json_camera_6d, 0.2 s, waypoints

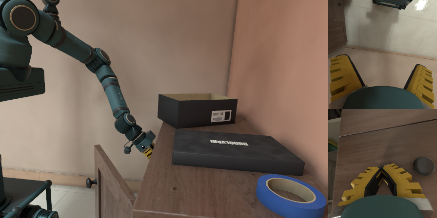R -29 204 869, 67 74 9, 9 -20 98, 0. L -565 -349 1047, -5 98 20, -99 -7 7, 87. Camera 466, 5 -98 -20
{"right": {"position": [-0.029, 0.204, 0.869], "rotation": [-0.740, 0.643, 0.196, 0.088, -0.197, 0.977], "gripper": 0.000}, "left": {"position": [-0.565, -0.349, 1.047], "rotation": [-0.086, 0.196, -0.977, -0.995, -0.069, 0.074], "gripper": 0.087}}

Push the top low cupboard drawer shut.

{"right": {"position": [-0.050, 0.186, 0.866], "rotation": [-0.743, 0.648, 0.170, 0.069, -0.179, 0.981], "gripper": 0.000}, "left": {"position": [-0.565, -0.349, 1.047], "rotation": [-0.086, 0.196, -0.977, -0.995, -0.069, 0.074], "gripper": 0.087}}
